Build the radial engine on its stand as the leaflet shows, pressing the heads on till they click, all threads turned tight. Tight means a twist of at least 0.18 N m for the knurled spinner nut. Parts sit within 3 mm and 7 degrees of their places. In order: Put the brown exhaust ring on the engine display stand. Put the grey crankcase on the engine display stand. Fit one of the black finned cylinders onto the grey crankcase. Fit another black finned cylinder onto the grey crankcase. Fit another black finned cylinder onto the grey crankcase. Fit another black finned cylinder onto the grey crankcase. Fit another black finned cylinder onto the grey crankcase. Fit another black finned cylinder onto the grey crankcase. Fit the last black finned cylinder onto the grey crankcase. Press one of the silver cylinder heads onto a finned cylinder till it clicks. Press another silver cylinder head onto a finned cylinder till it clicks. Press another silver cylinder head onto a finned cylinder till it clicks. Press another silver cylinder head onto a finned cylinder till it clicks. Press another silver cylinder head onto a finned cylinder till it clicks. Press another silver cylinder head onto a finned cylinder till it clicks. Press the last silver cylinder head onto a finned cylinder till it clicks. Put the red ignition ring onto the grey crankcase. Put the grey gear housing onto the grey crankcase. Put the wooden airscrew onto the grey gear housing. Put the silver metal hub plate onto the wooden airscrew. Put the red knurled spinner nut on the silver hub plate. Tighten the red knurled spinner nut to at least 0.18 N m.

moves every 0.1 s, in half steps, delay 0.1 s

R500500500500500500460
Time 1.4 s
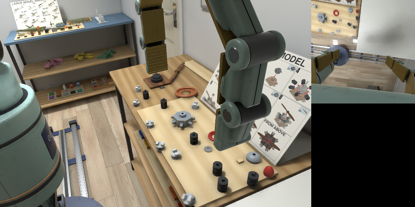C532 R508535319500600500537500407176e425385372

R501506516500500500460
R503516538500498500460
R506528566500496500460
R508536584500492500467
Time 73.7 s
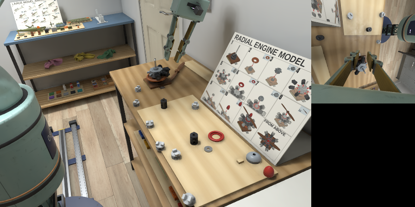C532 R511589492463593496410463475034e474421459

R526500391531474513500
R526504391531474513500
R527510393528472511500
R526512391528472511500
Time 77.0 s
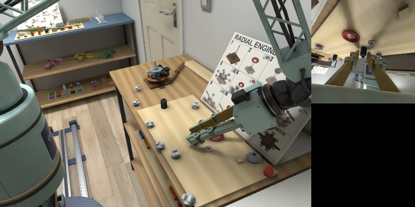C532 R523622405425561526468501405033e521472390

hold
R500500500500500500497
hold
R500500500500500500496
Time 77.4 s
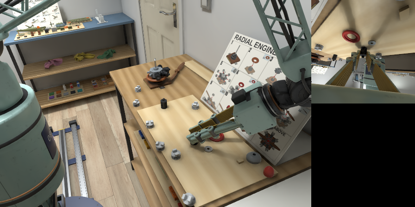C532 R523622405425561526468500405025e521472390

R500500500500500500508
hold
hold
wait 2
R498476502
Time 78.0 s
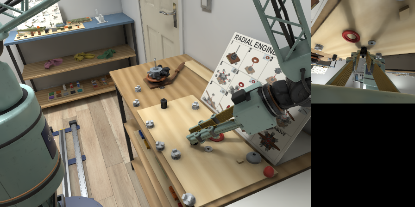C532 R523622405425561526468500405025e521472390

R496452509500500498500
R480442536500502492500
R463452566502504487500
R451464585500512480500
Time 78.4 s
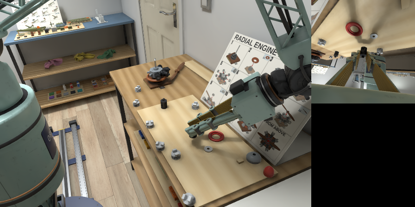C532 R520613410428564527467502406025e515458394

R448474591501520471500
R444482594500524465500
R446488593495526464500
R444490594492522467500
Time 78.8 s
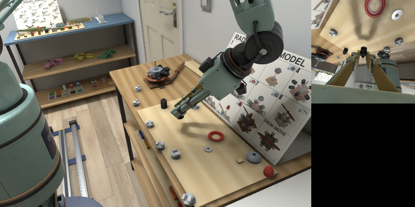C532 R509609429447578533456509410025e499434404

R446490593490518467500
R446494592486512468500
R448494589484508470500
R450496583485504472500
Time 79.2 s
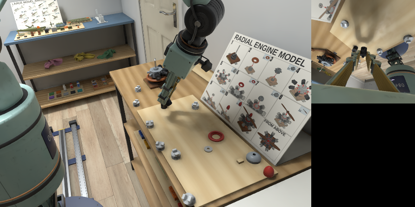C532 R497607449471591530449512415025e482417421

R453498576485500476500
R456500569488496478500
R462500566488494480500
R465498562488492480500
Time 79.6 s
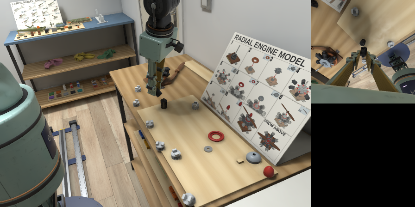C532 R488607464488597519452511413025e469410441

R466500559486492480500
R465502553486490480500
R467500551486490480500
R467500553488490480500
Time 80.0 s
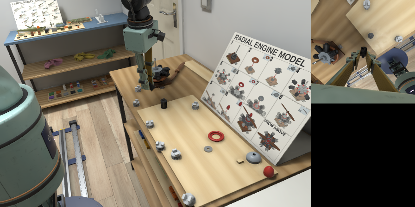C532 R480608476502600508459509409025e456408459

R470500557490490479500
R470502557490488479500
R470500557492488477500
R473500560493488475500
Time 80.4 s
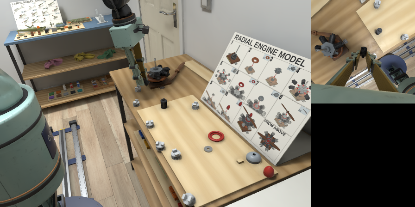C532 R474608488517598501467507406025e444408476

R470504558493486475500
R468504557492486477500
R470504557491486475500
R470506557491486475500
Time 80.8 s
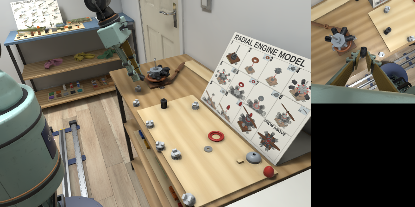C532 R467608500535594498478506403025e429413495

R470508558491486473500
R469508561491486473500
R466516569491486473500
R464524580493486475500
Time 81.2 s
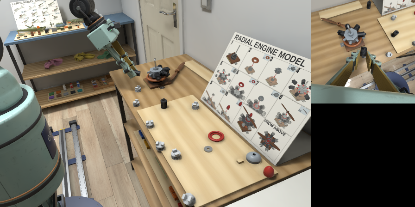C532 R462610511550587496487503401025e417419509

R480534569497490482500
R506538542500496490500
R517530517502500498500
R511514504
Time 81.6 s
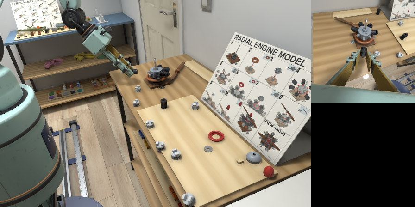C532 R458617525562578495493500400025e406434527

hold
hold
R510500500
R522500500
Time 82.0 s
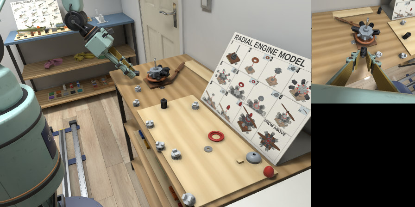C532 R459618525561579496493500400025e407433527

R532500498
R536500497
R532498498
R526500499
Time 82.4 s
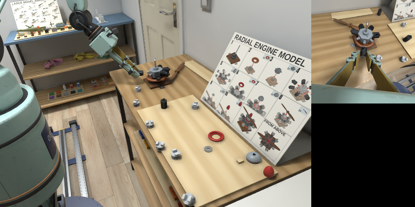C532 R466618524561579496493500400025e414433524

R516498499
R512500500
R510500500
R510500500
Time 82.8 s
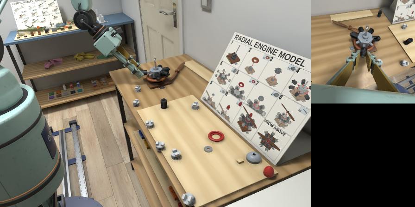C532 R469618524561579496493500400025e416433523

hold
hold
hold
R504500499
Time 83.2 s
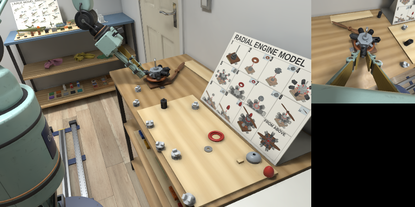C532 R470618524561579496493500400025e417433523

R508500499
R512500500
R510500500
R510502500
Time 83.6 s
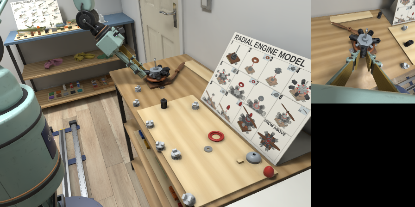C532 R472618524561579496493500400025e419433523

R508502499
hold
hold
R504500499500500500510
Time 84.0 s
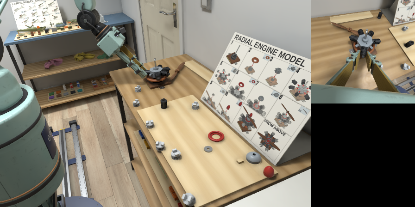C532 R473618524561579496493500400025e419433522

R504500499500500500508
hold
hold
hold
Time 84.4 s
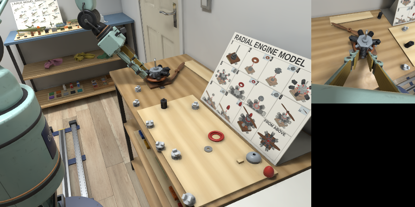C532 R474618524561579496493500400033e420433522

R500500500
R494490501502500500500
R484470501504498499500
R480450490507498505500
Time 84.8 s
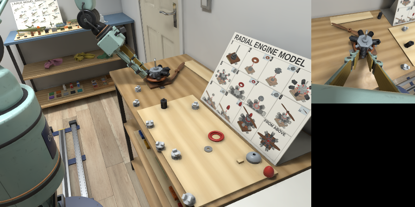C532 R472615524561579498494502400033e418431520

R488442470511502516500
R504452455513508526500
R515470450514514532500
R524488455513516534500
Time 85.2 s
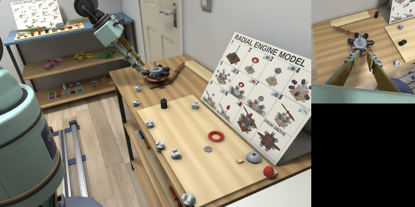C532 R472605516549587502488509401033e423415501

R528494452513514536500
R528494452513514534500
R527494450513514534500
R528496452513514534500
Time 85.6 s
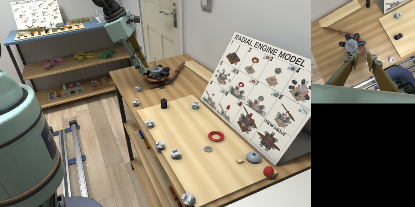C532 R477604507527596507475514404033e437408482

R529498450512512532500
R530498452514512532500
R528498452514512530500
R530498454514510530500
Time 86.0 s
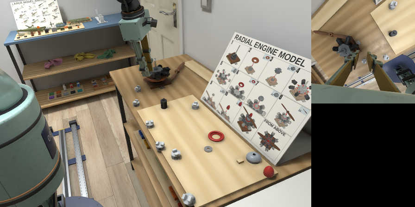C532 R483603496506599515463516408034e452407464

R530500454514508532500
R535500449514508532500
R534500445514508534500
R536500442515504536500
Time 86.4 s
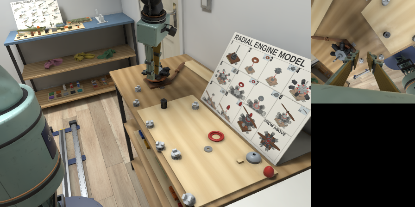C532 R490603486484596525454515412033e467411448

R540500440513502538500
R542502431514498542500
R545504424513494546500
R548512418511492547500
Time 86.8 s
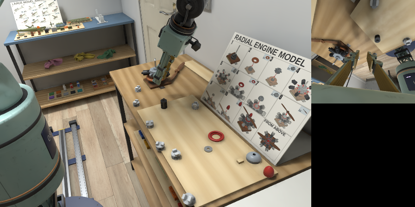C532 R499603471457584534451510413033e488425432

R544522419506490542500
R525534438502490530500
R501546473497494517500
R487540498
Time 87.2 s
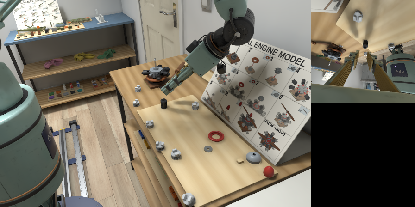C532 R504609458437570533455501411033e505444423

hold
hold
R500500502
hold
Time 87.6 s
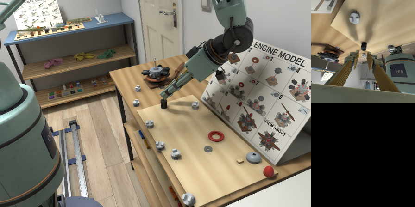C532 R503611459437571532455500411033e506445424

hold
R493514503500498500500
R487528507
R483536509
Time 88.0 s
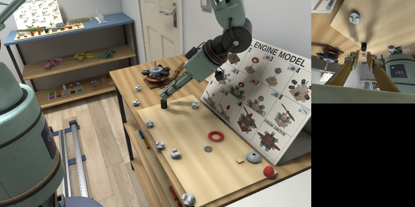C532 R502614460436570531456500410033e507447426

R483534509
R485528507
R491520506
R494510503
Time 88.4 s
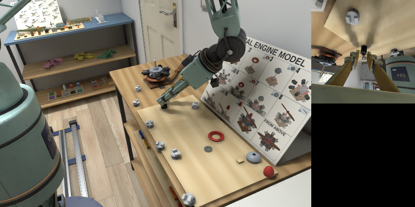C532 R499620461436570531456500410033e509451427

hold
hold
hold
R500500500500500500491
hold
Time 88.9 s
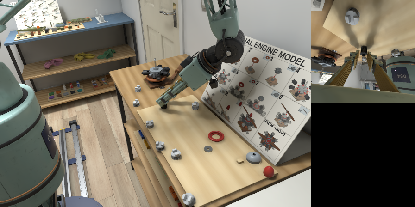C532 R499620461436571531456500410033e509451428

hold
hold
hold
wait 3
R498476498
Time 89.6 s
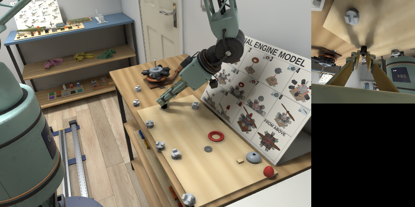C532 R499620461436571531456500410025e509451428

R492452501501502496500
R473438509502510487500
R455440519500518480500
R445450531496522470500
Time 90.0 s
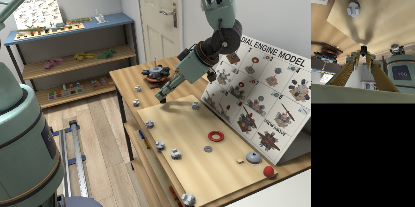C532 R495611463442574535452504413025e499436426

R447462542491522465500
R450474550487520464500
R455480553486514466500
R458482557486510468500
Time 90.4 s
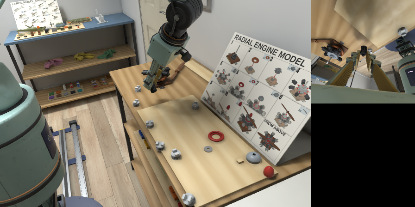C532 R484604472469588536441512420025e476414435

R464488556484506470500
R467492553485502474500
R471494554485498476500
R473494552486496478500
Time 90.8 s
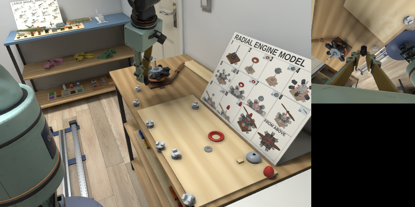C532 R477602483490596527441516421025e458405450

R471496550484496481500
R477498549484496481500
R481500550484496479500
R483500548484496479500
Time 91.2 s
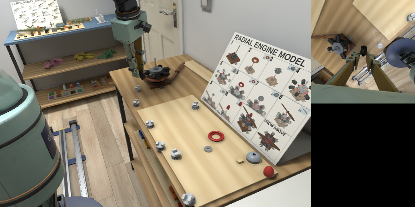C532 R471601494504599515445515418025e444403466

R483500550483494477500
R486500556485496476500
R487500559487496474500
R488502565487498474500
